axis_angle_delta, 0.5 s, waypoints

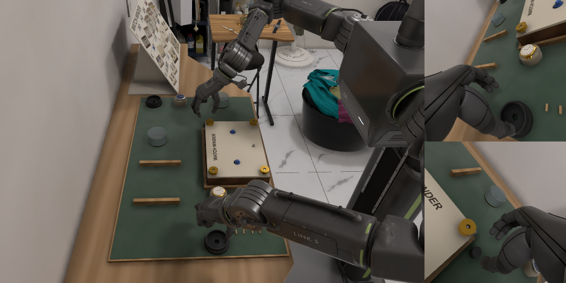R 502 -184 890, 0 0 -100, 97 22 0, 36, tips 12 15 104, 20 63 105, 5 63 105, -9 34 56, -18 33 50. L 498 248 891, 0 -1 -100, -69 72 0, 62, tips 12 -2 105, 20 -76 105, 5 -76 105, -8 -34 55, -18 -33 50. Base. Camera 552 685 1539, -6 -74 -67, -100 6 3

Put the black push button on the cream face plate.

right position: 0.0 0.0 -2.8; rotation: -0.09 -0.14 -0.99 3.2; gripper: 3.5; thumb: 0.1 0.1 0.0; index: 0.0 -0.1 0.0; middle: 0.0 0.0 0.0; little: 0.1 -0.1 0.0
left position: -0.1 1.2 -2.1; rotation: 0.08 0.03 1.00 5.4; thumb: -0.1 0.0 0.0; index: 0.0 0.0 0.0; middle: 0.0 0.0 0.0; ring: 0.0 0.0 0.0; little: 0.0 0.0 -0.1
base: 0.0 0.0 0.0
